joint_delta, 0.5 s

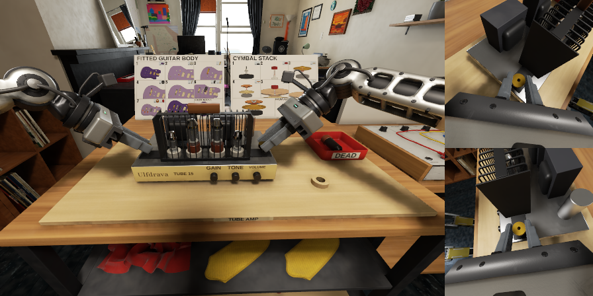R joints 101 36 -93 72 -44 73 -62, 528 -80 98, -6 70 -71, 100 8 0, 26. L joints 129 64 -124 103 -54 47 -29, 504 214 97, 40 -58 -71, -82 -57 0, 25. Torso joints 232. Base. Head 3 30. Camera 130 5 311, 86 5 -50, 5 -100 0

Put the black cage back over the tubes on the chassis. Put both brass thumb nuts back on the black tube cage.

R506530485563473430575474 L454494534460554537393475 B500500500 E499500
